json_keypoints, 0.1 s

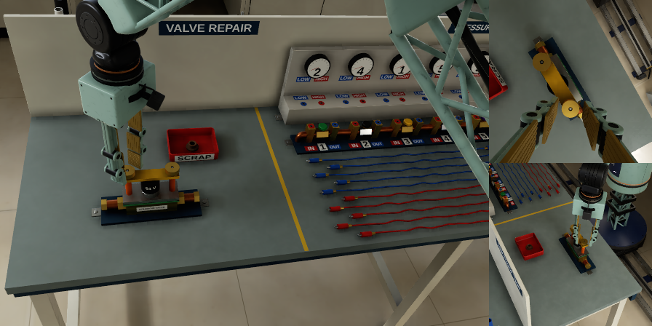R 702 584 151, 0 0 -100, -78 63 0, 46. Camera 5 567 876, 66 -23 -71, -21 -97 12
{"arm": {"points": [702.0, 584.2, 271.1, 727.4, 563.1, 151.1, 676.2, 604.8, 151.1]}}

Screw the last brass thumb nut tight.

{"arm": {"points": [702.0, 584.2, 279.1, 727.4, 563.2, 159.1, 676.1, 604.7, 159.1]}}
